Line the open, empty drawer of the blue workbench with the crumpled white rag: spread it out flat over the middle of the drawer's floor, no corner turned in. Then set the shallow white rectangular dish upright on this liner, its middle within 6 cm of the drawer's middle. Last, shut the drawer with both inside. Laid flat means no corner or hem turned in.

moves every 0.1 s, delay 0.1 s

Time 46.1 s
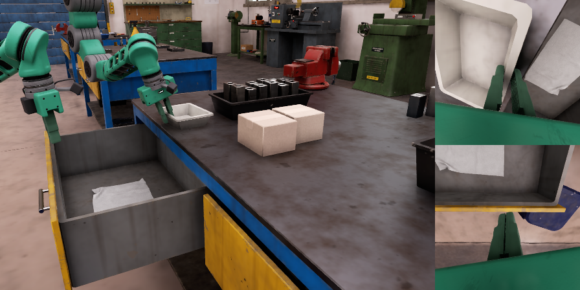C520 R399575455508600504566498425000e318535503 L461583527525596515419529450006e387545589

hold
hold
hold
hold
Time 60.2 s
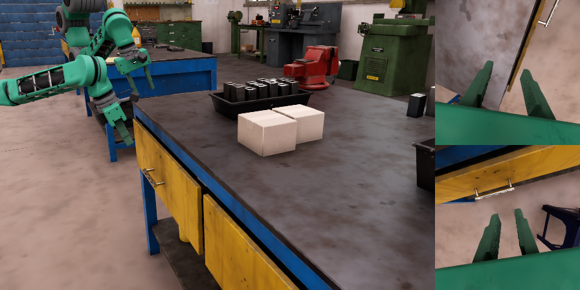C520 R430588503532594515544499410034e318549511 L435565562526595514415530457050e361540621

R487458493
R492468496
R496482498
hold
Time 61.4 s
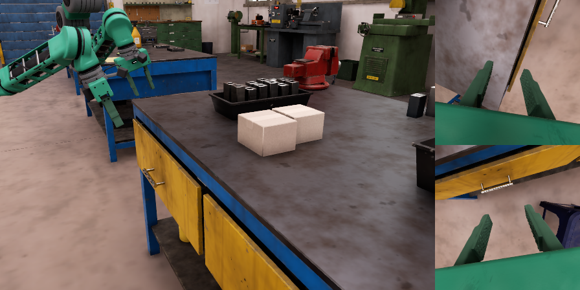C520 R425575501531594515544500410060e318546510 L435565562527595514415530457050e361540621

hold
hold
hold
hold
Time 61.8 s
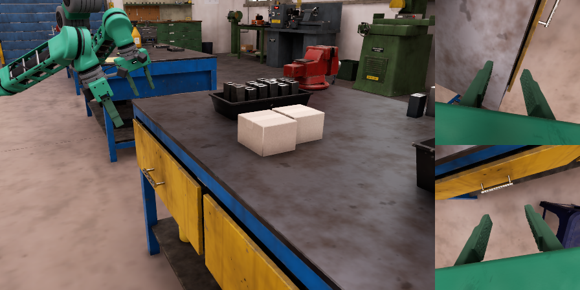C520 R425575501531594515544500410060e318546510 L435565562527595514415530457050e361540621

done
